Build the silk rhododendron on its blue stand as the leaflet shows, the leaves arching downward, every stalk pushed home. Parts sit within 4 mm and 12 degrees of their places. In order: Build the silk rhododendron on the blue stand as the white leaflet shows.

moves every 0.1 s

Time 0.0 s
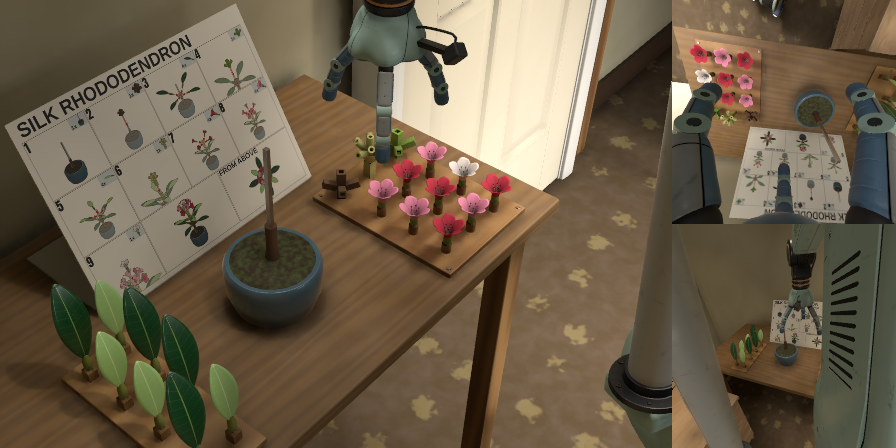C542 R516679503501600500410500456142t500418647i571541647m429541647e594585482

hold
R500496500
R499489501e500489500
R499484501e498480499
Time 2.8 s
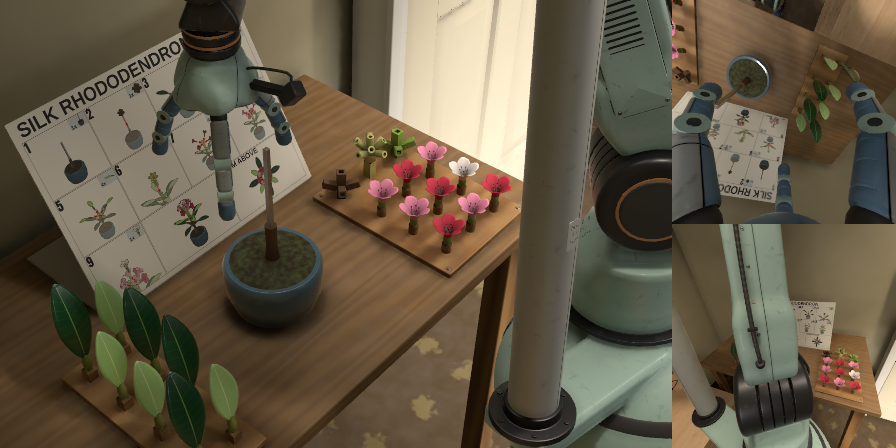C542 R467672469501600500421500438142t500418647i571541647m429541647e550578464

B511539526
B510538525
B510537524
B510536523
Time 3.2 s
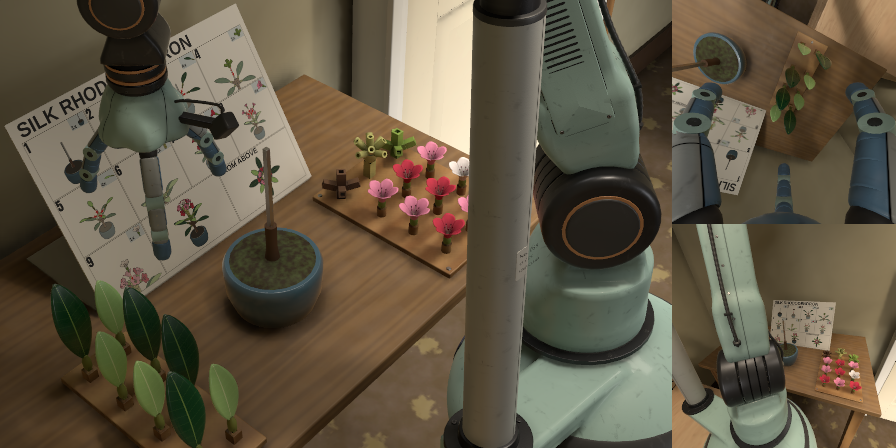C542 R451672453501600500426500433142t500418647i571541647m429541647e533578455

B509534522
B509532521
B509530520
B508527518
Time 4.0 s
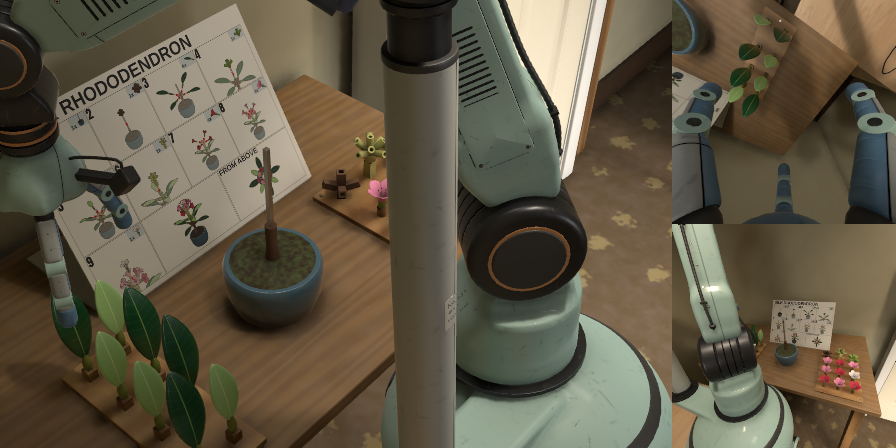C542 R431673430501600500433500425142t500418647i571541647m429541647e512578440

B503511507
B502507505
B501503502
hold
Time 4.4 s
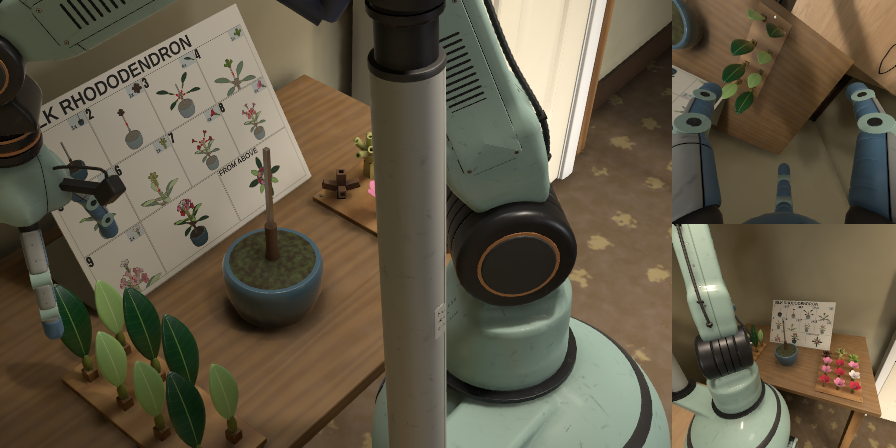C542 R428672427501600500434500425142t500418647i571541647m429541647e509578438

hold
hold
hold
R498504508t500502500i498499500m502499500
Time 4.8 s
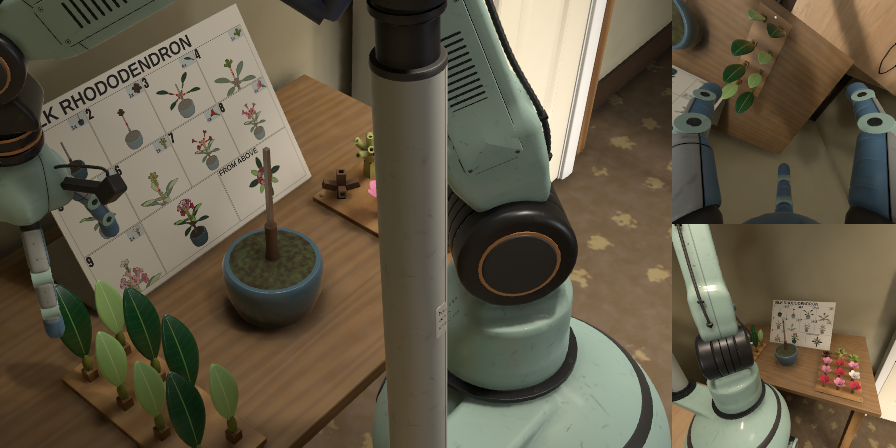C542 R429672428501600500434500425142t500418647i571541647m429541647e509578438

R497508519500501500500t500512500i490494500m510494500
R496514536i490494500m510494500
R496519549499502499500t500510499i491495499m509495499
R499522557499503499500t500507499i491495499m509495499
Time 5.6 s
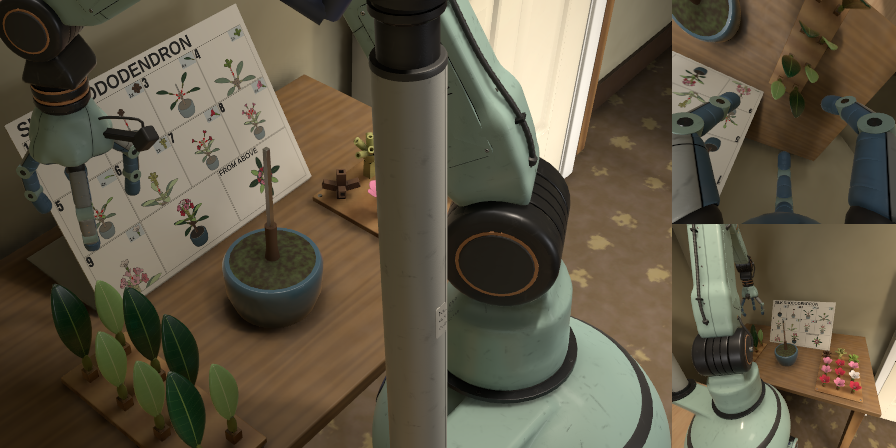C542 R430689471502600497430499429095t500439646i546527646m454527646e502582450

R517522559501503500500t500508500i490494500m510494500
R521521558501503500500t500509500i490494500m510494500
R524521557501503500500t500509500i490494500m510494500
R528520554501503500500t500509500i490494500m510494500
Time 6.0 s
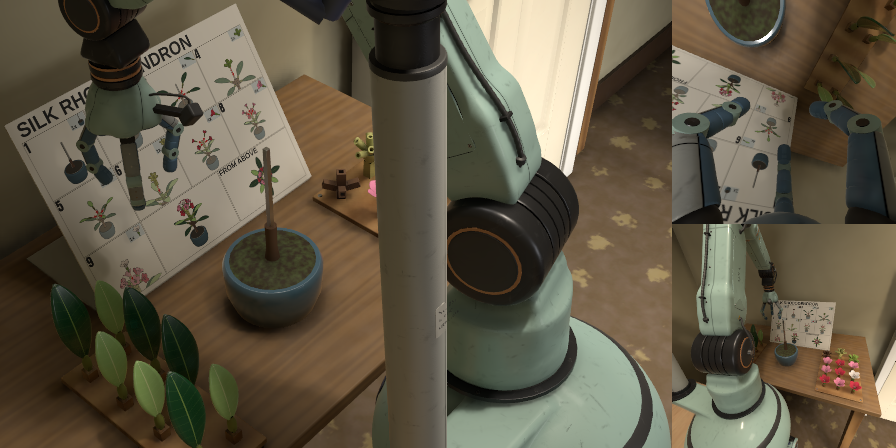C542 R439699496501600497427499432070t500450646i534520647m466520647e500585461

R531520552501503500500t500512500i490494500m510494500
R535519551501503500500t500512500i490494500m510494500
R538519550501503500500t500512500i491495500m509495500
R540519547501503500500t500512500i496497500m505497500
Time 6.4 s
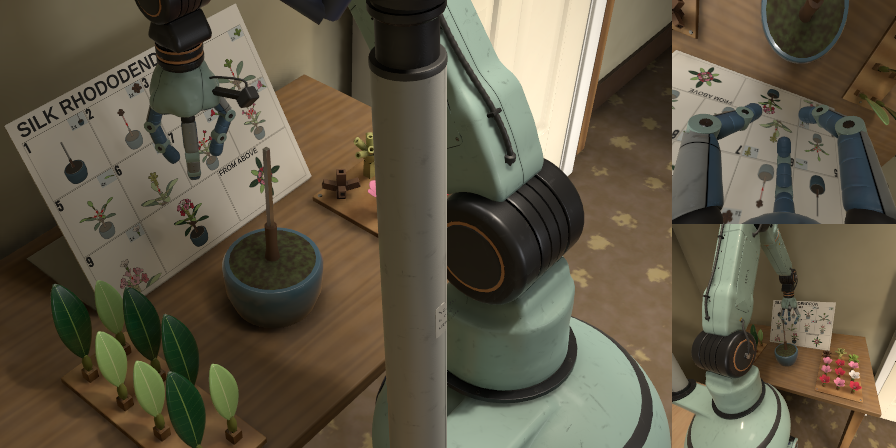C542 R455707518501600497424498435042t500465647i523513647m477513647e503589472

R543519544502503500500t500512500i497498500m503498500
R546518542502503500500t500502499i495497498m505497498
R549518540502503500500t500509496i484491493m515491493
R551519537502503500500t500503499i496498499m504498499
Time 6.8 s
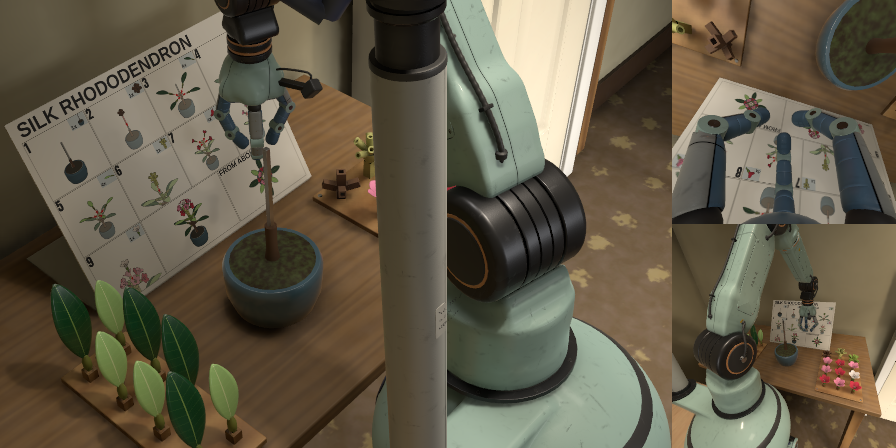C542 R475715536500600498421499439021t500475644i513508643m487508643e508592482

R551520533501503500500t500511497i491495496m509495496
R552522530501503499500t500499503i508505504m492505504
R550524525502502499500t500498502
R538524518502502499500
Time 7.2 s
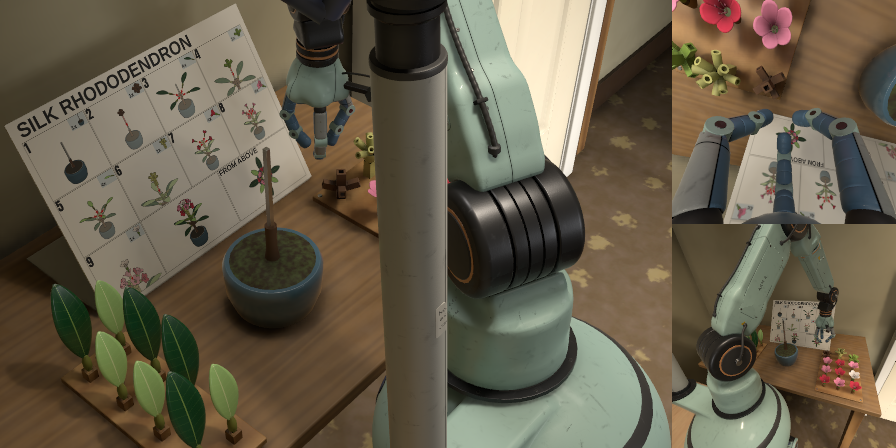C542 R496725548499600499419499442028t500477646i518511646m482511646e515596493

R527523511i504502501
R514517505
R506510501
R501505500
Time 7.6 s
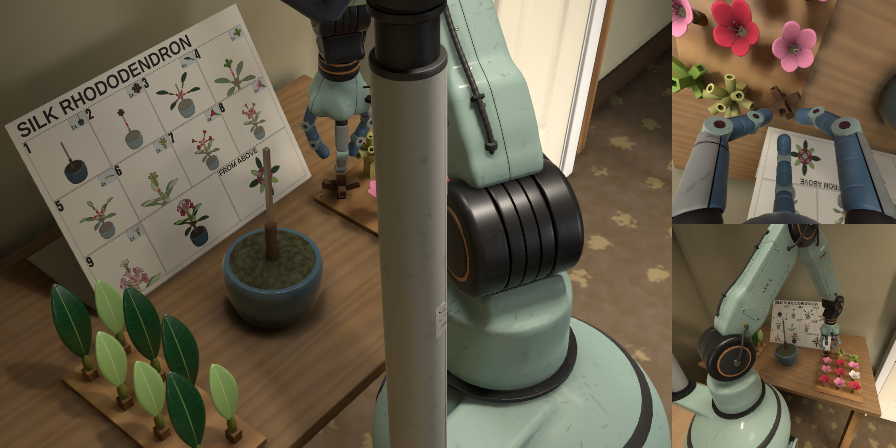C542 R502731550500600500418500443031t500476646i521512647m480512647e517600498

hold
hold
hold
hold
R502506500500501500500
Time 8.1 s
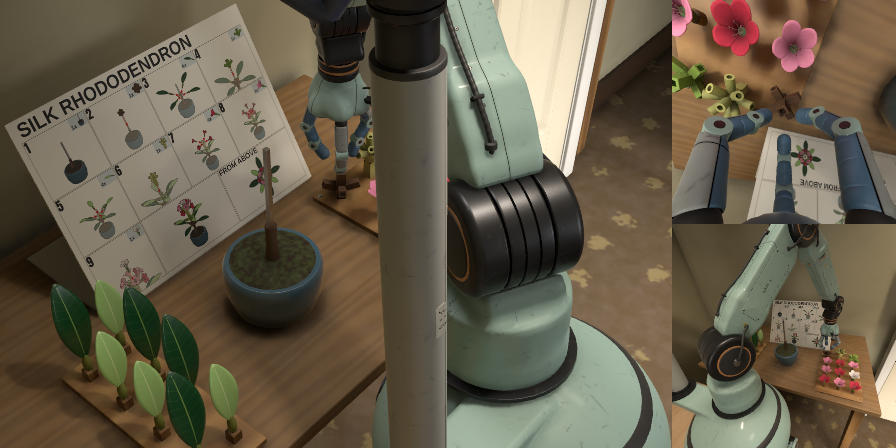C542 R502732550500600500418500443031t500476646i521512647m480512647e517600498

R503512500500502501500i499499499m501499499
R503515500t500503499i495497498m505497498
R501515501t500504500i496498500m504497500
R500512500
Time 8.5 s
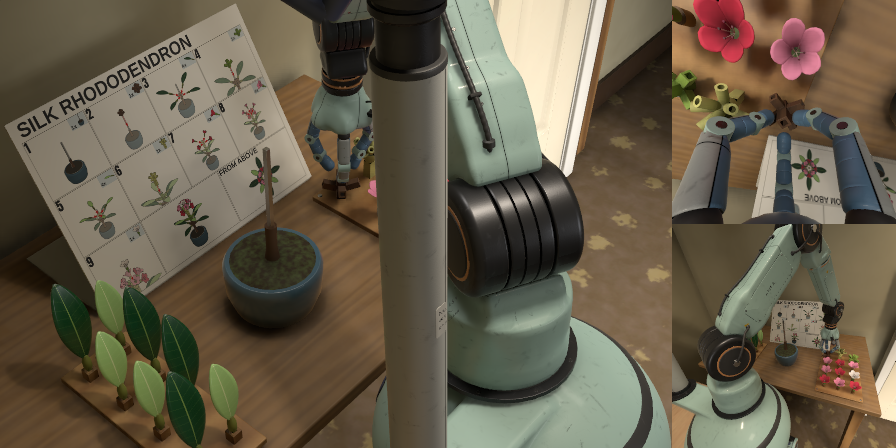C542 R503738550499600500417499444024t500479646i517510646m483510646e517604502

R500510500t500503501i498499501m502499501
Rt500502499i497498498m504498498
Rt500510496i486492493m514492493
R500500500t500503499i496498499m504498499
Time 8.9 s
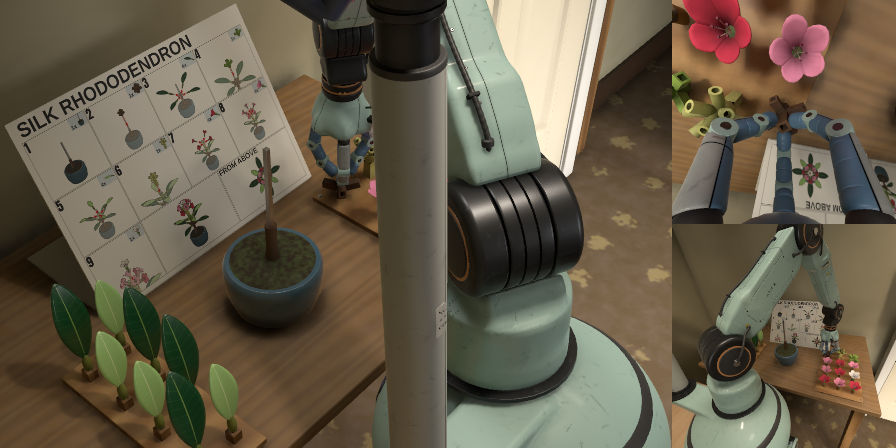C542 R503740550499600500417500444013t500483645i512507644m489507644e517605503

Rt500509497i491495496m510494495
Rt500517491i482489488m519489487
Rt500521488i477486483m524486482
hold
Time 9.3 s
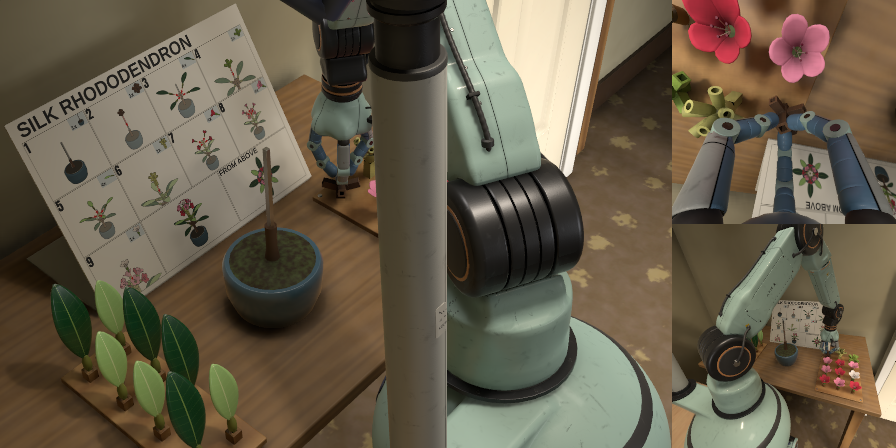C542 R503740550499600500417500444008t500485645i508505642m491508644e516605503

Rt500519489i480487485m522485483
Ri485492489m520483483
Rt500514493i491496495m513485489
Rt500512493i492497496m511486490
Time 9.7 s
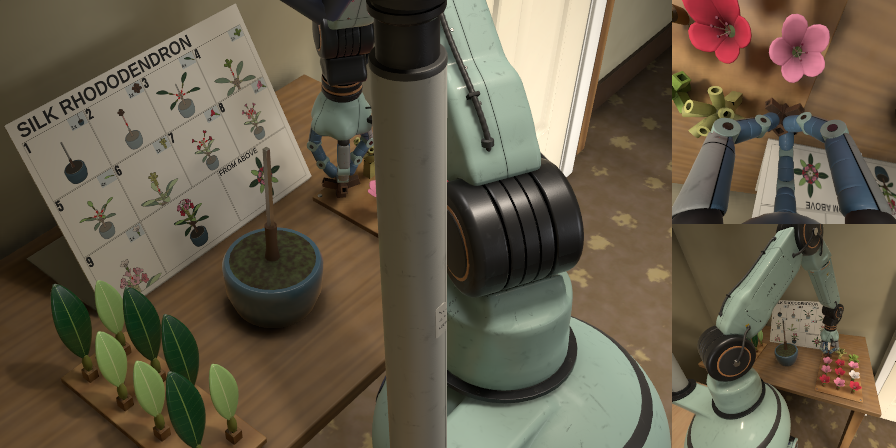C542 R503740550499600500417500444007t500485645i507503642m491508644e516605503

R500499500m511485490
R500493500t500513493
R500486500
R499479499t500514493m512484490
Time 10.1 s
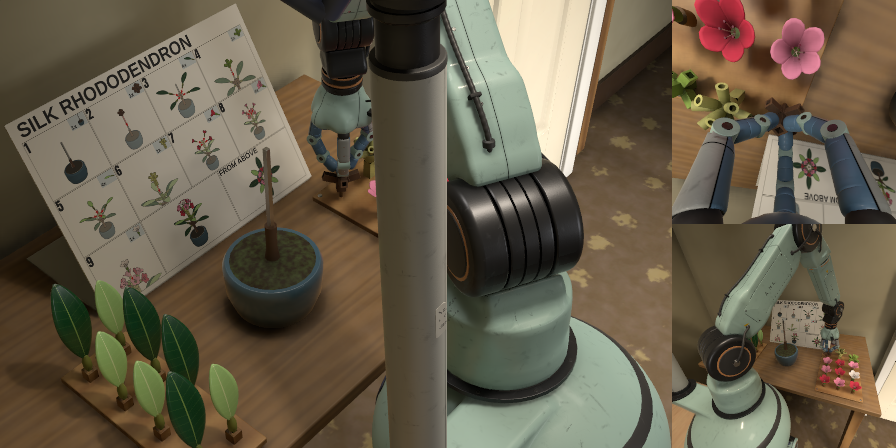C542 R503736550499600500417500444007t500485645i507503642m491508644e517603501

R496473498500499500500
R488463492500495500500t500515492i491497495m512483488
R479452485500490500500t500516492i490496495m513482488
R472448477499487500500t500517491i489496494m515481486
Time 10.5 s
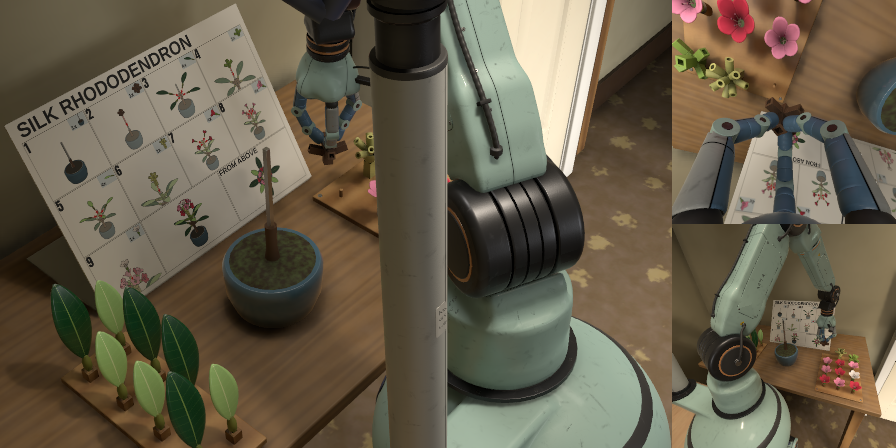C542 R496718546499600501423500436007t500484645i507503642m490507644e518594491

R470449471499485500500t500519489i487494492m517480484
R471449466499484500500t500521488i486494491m519479482
R473449462499483500500
R476451460499483500500i487495492
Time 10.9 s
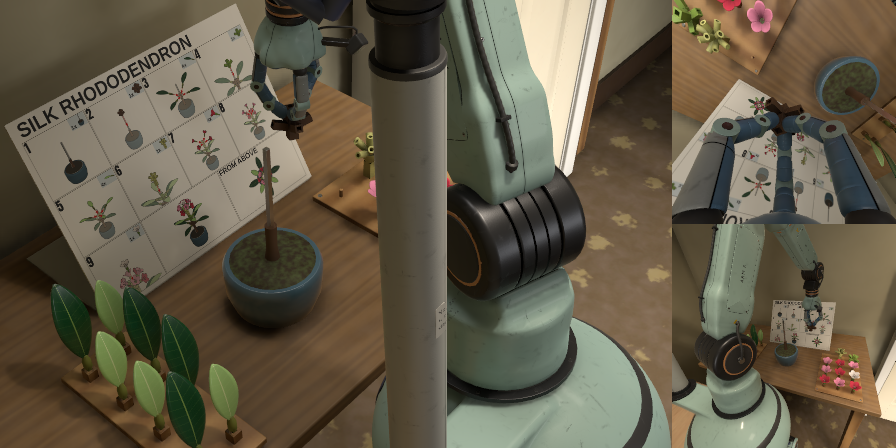C542 R484696531499600500441500419007t500485645i506503642m490507644e519582472

R480452457499483500500t500521487i488495492
R484452454499482500500
R489454453499482500500i488495493m519478481
R494458452499483500500
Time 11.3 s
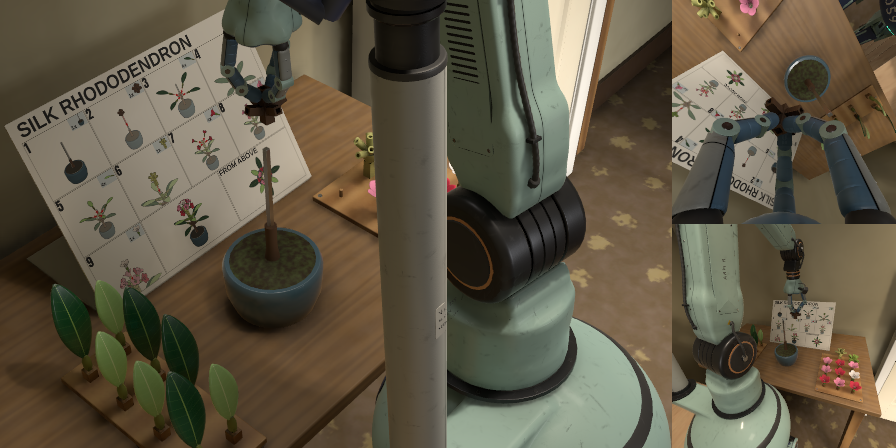C542 R478675511499600501464500407007t500485645i506503642m490507644e527574453

R497464453499483500500
R501481461499486499500t499522487i489496493m519477481
R502498472499490499500
R501507486499495500500
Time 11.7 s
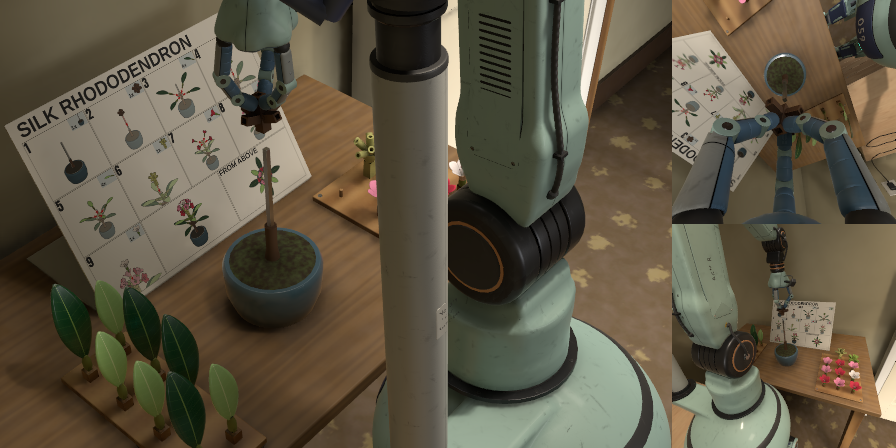C542 R479669496500600501481501402007t500485645i506503642m490507644e536571441

R500508496t499521487i490496494m518477481
R500505499
R500502500499500500500t499521488i492497495
Rt499520488i494498497m518477481
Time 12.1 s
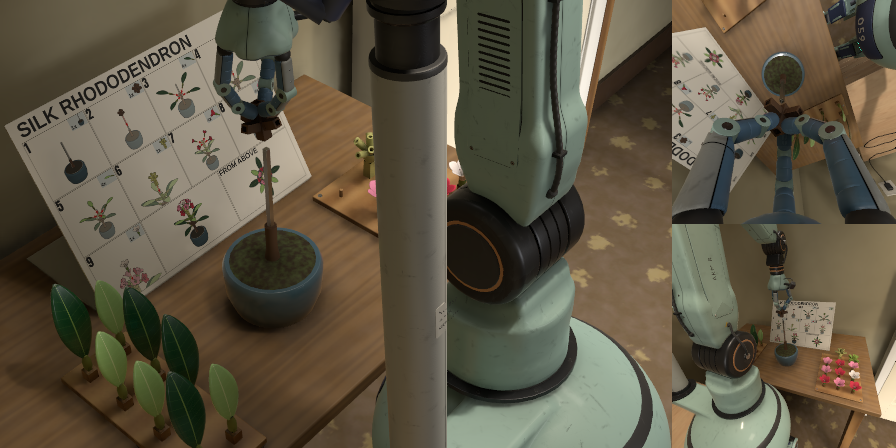C542 R479671495500600500482500402005t500485645i504503641m490506644e536571441

hold
Rt499521488i495498498m518476481
hold
hold
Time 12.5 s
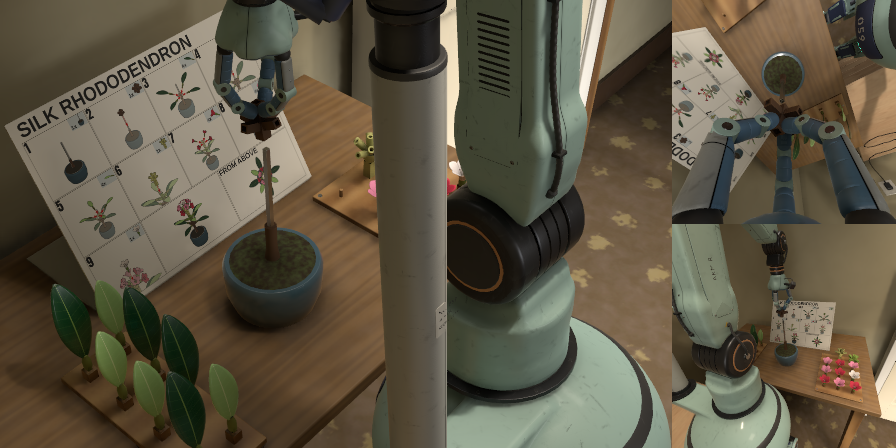C542 R479671495500600500482500402006t500485645i504503642m490506644e536571442

R502503499503501503500t499521488i496498498
R503506499505502506500
R504507498506502507500t499521487i497498498m518476480
R504507498507502506500
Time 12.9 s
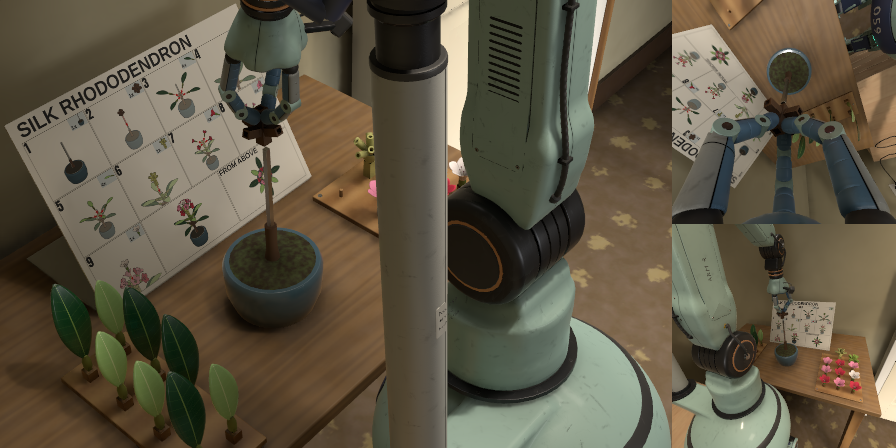C542 R480674495492599507479505402006t500485645i504503642m490506644e540571438

R504507499506503506500
R503507499505503506500
R502508499t499521487i498499499
R500508500502500501500t499521487
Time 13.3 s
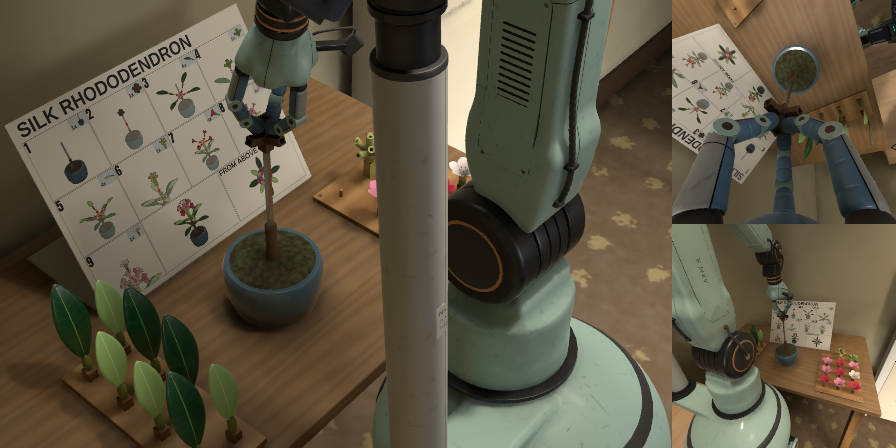C542 R481677495486598513476509403006t500485645i505503642m490506644e543571435

R500505500t499521487m519477480
Rt499521487
Rt498521487i499499499
R500500500t498521487i499499500
Rt498521487
Rt498521487
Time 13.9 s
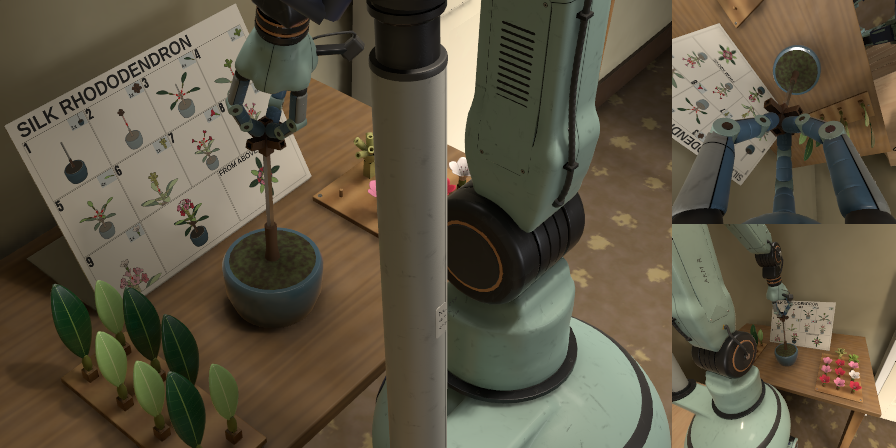C542 R481678495486598514476510404006t500485645i505503642m490506644e543571435

Rt498521487
Rt498521487
Rt498521487i499499500
Rt498521487
R500501500t498521487
R500504500t498521487i499499499
R500508500t498516491i503501501m514482487
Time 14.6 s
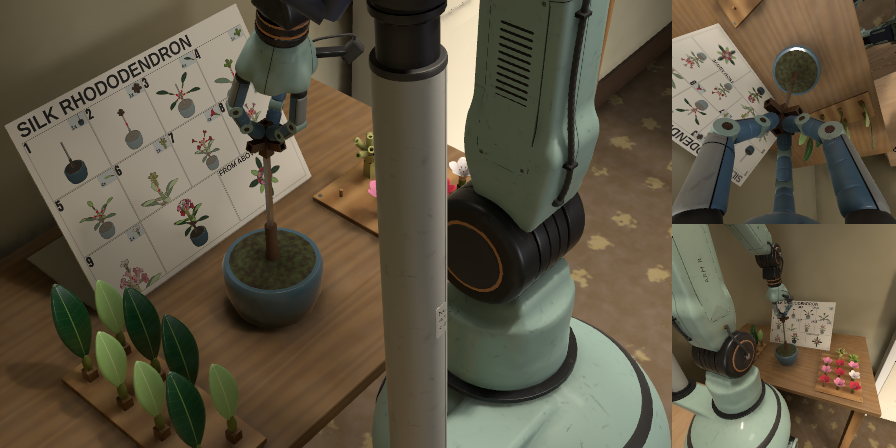C542 R481678495486598514476510403006t500485645i506503643m490506644e543571435

R499513500499500500500t499514492m512483488
R499517500t499517491m514481486
R500522501t499514493i492496494m512486490
R500527500499500499500t499510496i495498496m508490494
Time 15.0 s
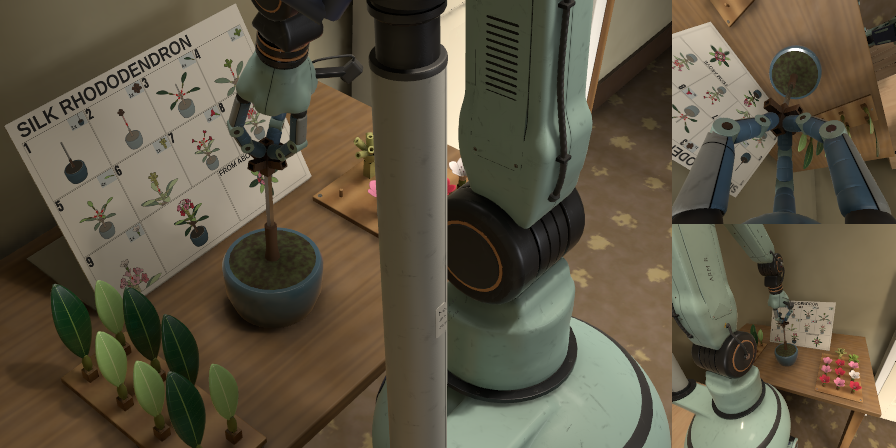C542 R480687495486598513476509403006t500485645i506503642m490507644e539571439

R500531500t499509496i501501500m506488494
R499531500t499512494i499500500m509486492
R500530500t499514492i496498497m511484489
R500527500t499517491i492496495m514483488
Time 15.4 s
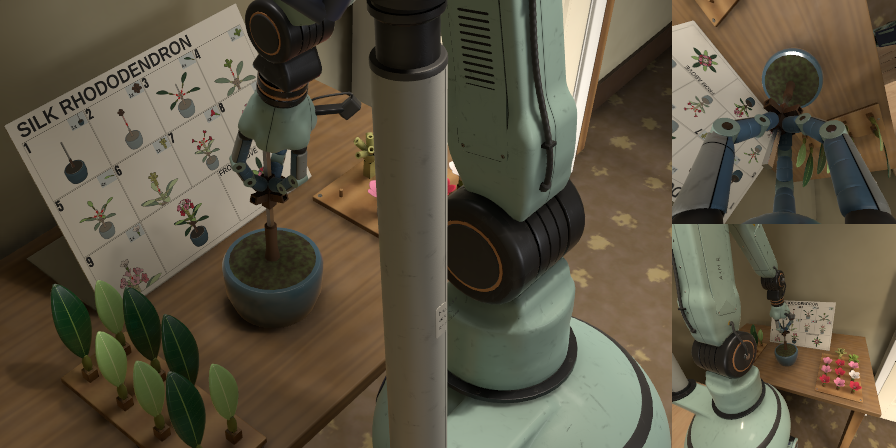C542 R480701495487598512476509403006t500485645i506503641m490507644e530573447

R500522499t499517490i492496494m515482486
R500517499t499518489i492495494m516482485
R500513500t499521488i490494493m519480483
R500510500t499521487i489494492m520480481
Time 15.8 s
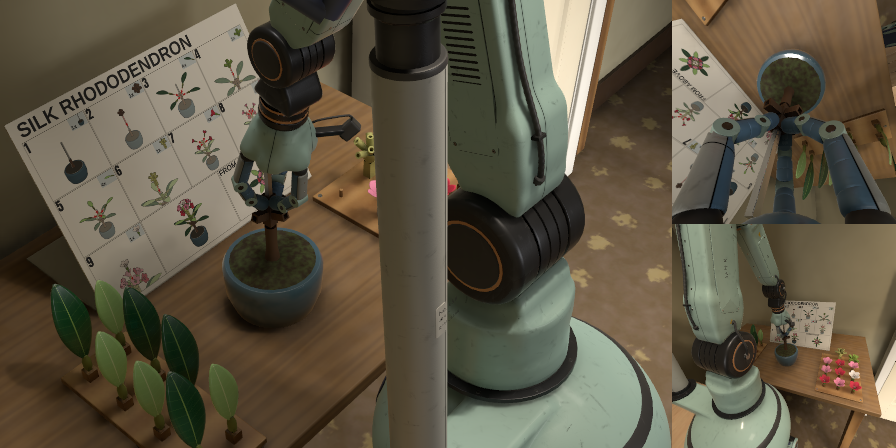C542 R480708495487598512476509403005t500485645i505502641m490507644e525574452

Rt499521487i490494493
Rt499516491i492496495m517487487
Rt500506498i497499499m505494497
Rt500499500i501500500m499500500
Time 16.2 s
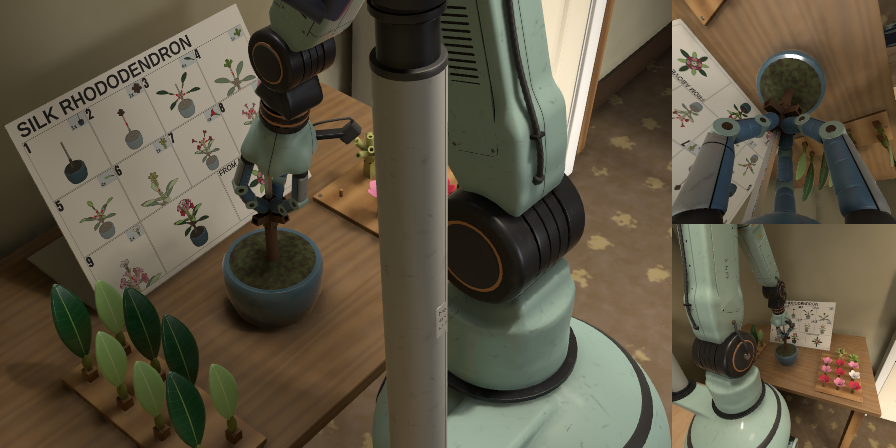C542 R481708495487598512476509403006t500484645i505503641m490508644e524575453

R499500499t500497500i503501500m497501500
Rt500495500i504502500m496502500
hold
hold
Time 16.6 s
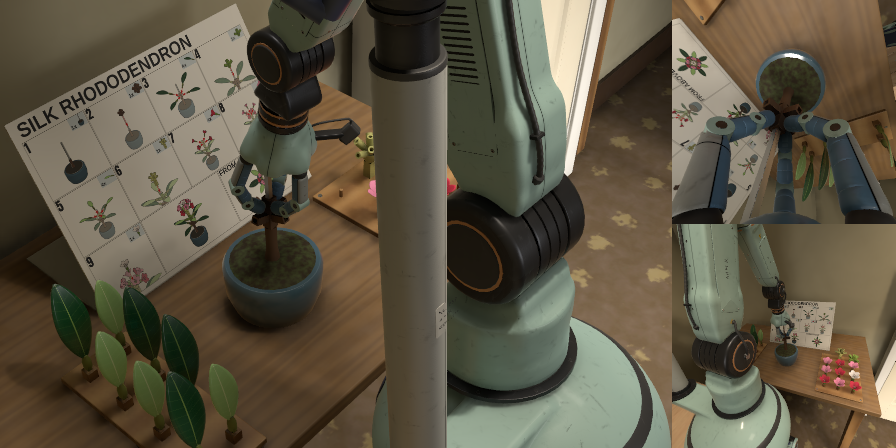C542 R480708495487598512476509403015t500480645i508504641m487509644e524575453

Ri506504502m496501501
Rt500499501i509505504m495502502
Rt500498501i509506504m495502502
Rt500498501i507504503
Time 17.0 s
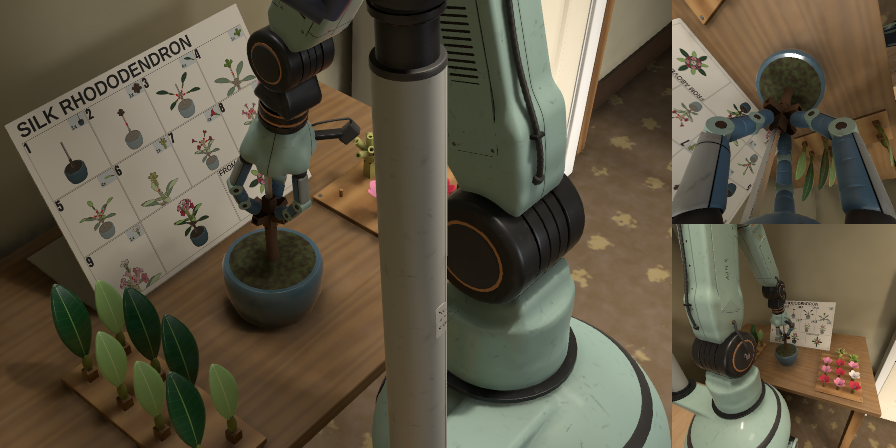C542 R480708495487598512476509403026t500477646i516509644m481512646e524575453

Ri505504503m498501501
Ri506504502
Ri506504503m499500500
R501501500t500497500i510506503m497501500
Ri511506503
Ri512507504
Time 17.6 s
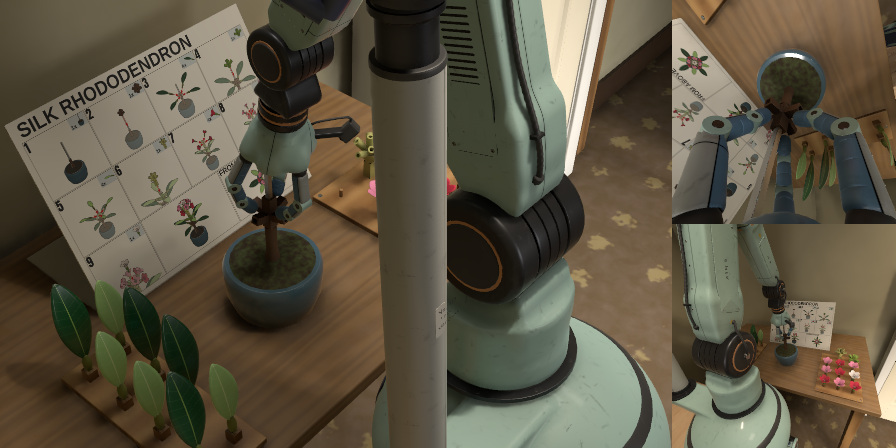C542 R480708495487598512476509403032t500474646i518511645m478513647e524575453

Ri513507504
Ri513507504
Ri513507504
Ri514507504
Ri514507505
Ri515507505
Ri515508505
R502501499i508504503
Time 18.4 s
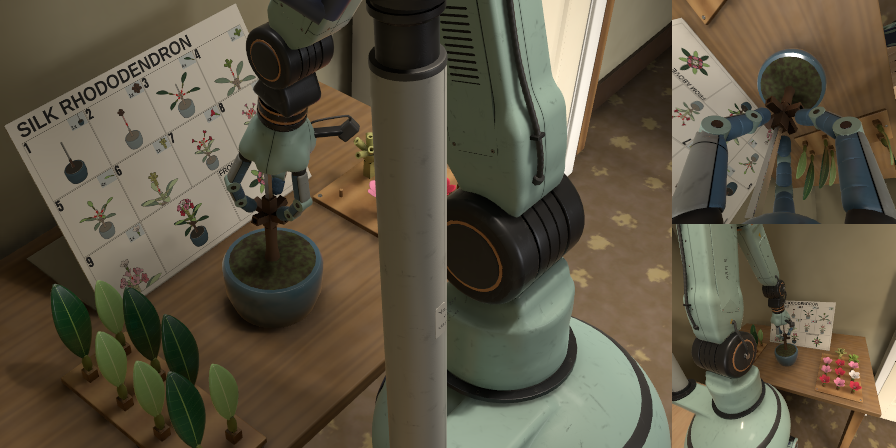C542 R480707495487598512476509403034t500474646i520512645m478513647e524574453

R503497498
R504490497i509504503
R503478496i504502502
R503467496i497498499
